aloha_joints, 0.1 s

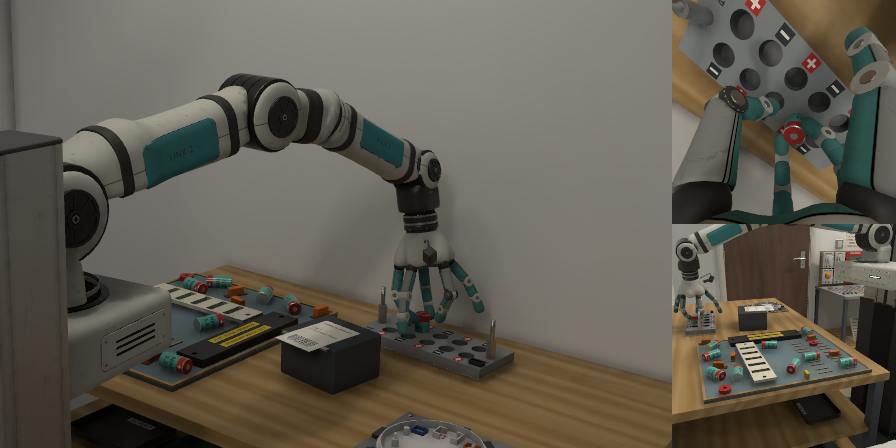R joints 14 70 45 -14 67 -73, 752 -229 58, -7 -20 -98, 43 88 -22, 36, tips 0 -22 144, 89 -29 145, 18 20 146, -19 22 146, -89 -29 145. Torso joints 739. Base. Camera -782 -792 644, 87 43 -26, 45 -89 4
[0.246, 1.224, 0.778, -0.236, 1.168, -1.270, 0.23, 0.000, -0.022, 0.144, 0.089, -0.029, 0.145, 0.018, 0.020, 0.146, -0.019, 0.022, 0.146, -0.089, -0.029, 0.145, 0.739, 0.000, 0.000, 0.000]

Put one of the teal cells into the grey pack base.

[0.246, 1.227, 0.775, -0.236, 1.168, -1.269, 0.29, 0.000, -0.033, 0.146, 0.102, -0.034, 0.137, 0.019, 0.027, 0.146, -0.020, 0.028, 0.146, -0.104, -0.034, 0.136, 0.739, 0.000, 0.000, 0.000]
